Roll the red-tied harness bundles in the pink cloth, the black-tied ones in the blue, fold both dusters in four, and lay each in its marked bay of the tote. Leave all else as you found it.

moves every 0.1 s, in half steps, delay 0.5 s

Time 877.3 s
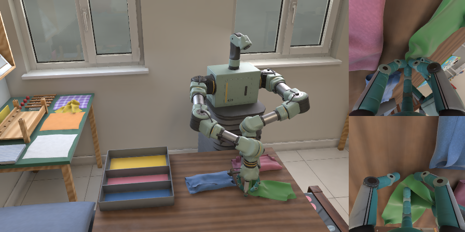C528 R579739514500600500536500593035t500474646i522513646m478513646e527669561 L586732534497585447587476456003t500513646i507496647m492498647e652659584

Rt500504500i496498500m503499501
Rt500504500i496498500m503499501
Rt500504500i496498500m503498501
Rt500504500i496498500m504498500
Rt500505500i496498500m504497500
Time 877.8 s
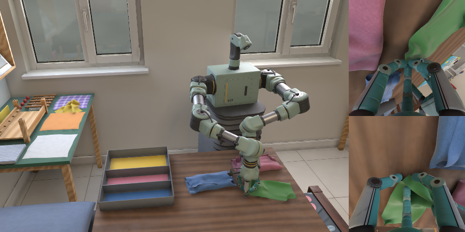C528 R579739514500600500536500593022t500481646i516509646m483510646e527669561 L586732534497585447587476456003t500513646i507496647m492498647e652659584

Rt500505500i496498500m504497500
Rt500505500i496497500m504497500
Rt500505500i496497500m504497500
Rt500505500i495497500m504497500
Rt500505500i495497500m504497500
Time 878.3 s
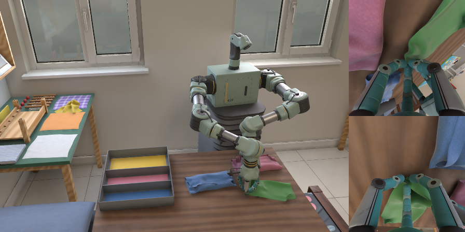C528 R579739514500600500536500593013t500486647i512507647m486508646e527669561 L586732534497585447587476456003t500513646i507496647m492498647e652659584

Rt500506500i494497499m500499500
Rt500507499i497499498
Rt500511494i485492491m514492492
Rt500519487i475485481m526485483
Rt500525481i467481472m533480474
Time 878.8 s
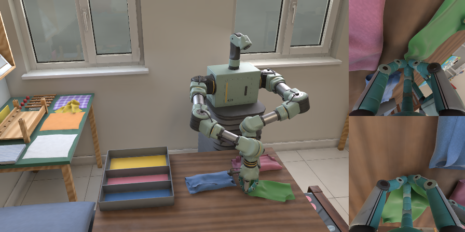C528 R579739514500600500536500593003t500493648i508504648m490506648e527669561 L586732534497585447587476456003t500513646i507496647m492498647e652659584

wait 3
R502496503500498500500 L501494502
R504490502 L503492501499502498500
R506480501500496500500 L502486499499504498500
R508470497500494500500 L503482498
R509462496498494501500 L503480498501506497500
R509460496498492501500 L503478498501506497500
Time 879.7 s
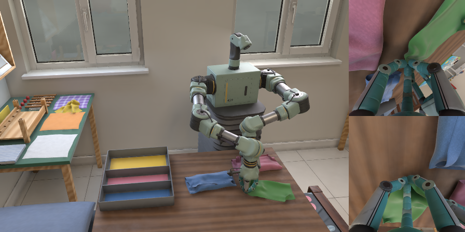C528 R579739514500600500536500593000t500496647i507503648m490506647e527669561 L586732534497585447587476456003t500513646i507496647m492498647e652659584

R511460498500490500500 L505476497500506496500
R511460498500488500500 L503474498
R512462497500486500500 L502474496498504497500
R511460495500484500500 L502472496
R511462495500482500500 L502472496501504497500
